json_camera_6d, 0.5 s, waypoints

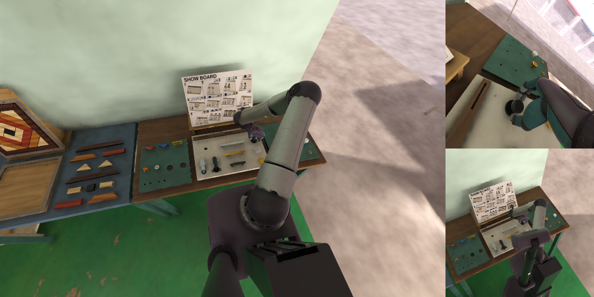R 206 -69 987, 0 50 87, 100 -2 1, 36, tips 15 21 124, 24 72 125, 7 73 125, -10 41 66, -21 39 59. Base. Head -12 60. Camera 1751, 0 -50 -87
{"arm": {"position": [0.206, -0.069, 0.987], "rotation": [-0.024, -0.866, 0.499, 1.000, -0.022, 0.010], "gripper": 0.036, "thumb": [0.015, 0.021, 0.124], "index": [0.024, 0.072, 0.125], "middle": [0.007, 0.073, 0.125], "ring": [-0.010, 0.041, 0.066], "little": [-0.021, 0.039, 0.059]}, "base": [0.000, 0.000, 0.000], "head": [-0.201, 1.049]}

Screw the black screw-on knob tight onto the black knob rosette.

{"arm": {"position": [0.205, -0.070, 0.988], "rotation": [-0.028, -0.867, 0.497, 1.000, -0.026, 0.012], "gripper": 0.027, "thumb": [0.015, 0.026, 0.124], "index": [0.024, 0.068, 0.125], "middle": [0.007, 0.069, 0.125], "ring": [-0.010, 0.040, 0.065], "little": [-0.021, 0.039, 0.059]}, "base": [0.000, 0.000, 0.000], "head": [-0.201, 1.049]}
